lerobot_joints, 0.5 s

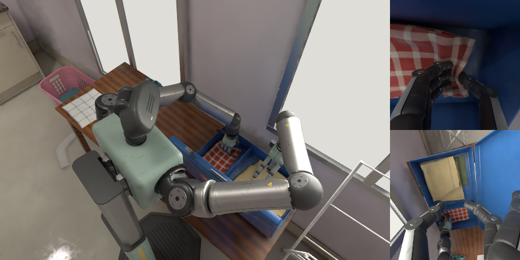R joints 131 47 -128 110 -76 23 -34, 499 -297 379, -1 -1 -100, -100 -1 1, 35, tips 0 -27 145, 23 103 129, 0 26 146, -23 102 129. L joints 79 -3 -128 53 -53 5 -18, 602 38 33, 9 6 -99, 99 13 10, 12, tips 0 15 145, 23 -13 146, 0 -15 147, -23 -13 146. Torso joints 852. Base. Camera -149 -546 1452, 38 46 -80, 77 -64 0
{"right_j1.pos": 130.8, "right_j2.pos": 47.0, "right_j3.pos": -127.6, "right_j4.pos": 110.0, "right_j5.pos": -76.1, "right_j6.pos": 23.0, "right_j7.pos": -33.8, "right_grip.pos": 28, "right_thumb_x.pos": 0.0, "right_thumb_y.pos": -27.2, "right_thumb_z.pos": 145.2, "right_index_x.pos": 23.0, "right_index_y.pos": 102.5, "right_index_z.pos": 128.9, "right_middle_x.pos": 0.0, "right_middle_y.pos": 25.7, "right_middle_z.pos": 146.5, "right_ring_x.pos": -23.0, "right_ring_y.pos": 102.3, "right_ring_z.pos": 129.2, "left_j1.pos": 79.0, "left_j2.pos": -3.3, "left_j3.pos": -127.9, "left_j4.pos": 53.0, "left_j5.pos": -53.5, "left_j6.pos": 5.4, "left_j7.pos": -18.1, "left_grip.pos": 9, "left_thumb_x.pos": 0.0, "left_thumb_y.pos": 15.1, "left_thumb_z.pos": 145.0, "left_index_x.pos": 23.0, "left_index_y.pos": -13.0, "left_index_z.pos": 146.4, "left_middle_x.pos": 0.0, "left_middle_y.pos": -14.5, "left_middle_z.pos": 146.8, "left_ring_x.pos": -23.0, "left_ring_y.pos": -12.8, "left_ring_z.pos": 146.1, "t1.pos": 851.7, "forward.pos": 0.0, "left.pos": 0.0, "turn_left.pos": 0.0}

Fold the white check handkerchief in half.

{"right_j1.pos": 130.8, "right_j2.pos": 47.1, "right_j3.pos": -127.6, "right_j4.pos": 110.0, "right_j5.pos": -76.1, "right_j6.pos": 23.0, "right_j7.pos": -33.8, "right_grip.pos": 28, "right_thumb_x.pos": 0.0, "right_thumb_y.pos": -27.4, "right_thumb_z.pos": 145.2, "right_index_x.pos": 23.0, "right_index_y.pos": 102.6, "right_index_z.pos": 128.8, "right_middle_x.pos": 0.0, "right_middle_y.pos": 25.6, "right_middle_z.pos": 146.5, "right_ring_x.pos": -23.0, "right_ring_y.pos": 102.1, "right_ring_z.pos": 129.5, "left_j1.pos": 79.3, "left_j2.pos": -2.9, "left_j3.pos": -127.6, "left_j4.pos": 54.5, "left_j5.pos": -53.4, "left_j6.pos": 3.5, "left_j7.pos": -16.9, "left_grip.pos": 32, "left_thumb_x.pos": 0.0, "left_thumb_y.pos": 29.5, "left_thumb_z.pos": 144.5, "left_index_x.pos": 23.0, "left_index_y.pos": -28.2, "left_index_z.pos": 146.4, "left_middle_x.pos": 0.0, "left_middle_y.pos": -28.2, "left_middle_z.pos": 146.1, "left_ring_x.pos": -23.0, "left_ring_y.pos": -28.1, "left_ring_z.pos": 146.1, "t1.pos": 851.7, "forward.pos": 0.0, "left.pos": 0.1, "turn_left.pos": 0.0}
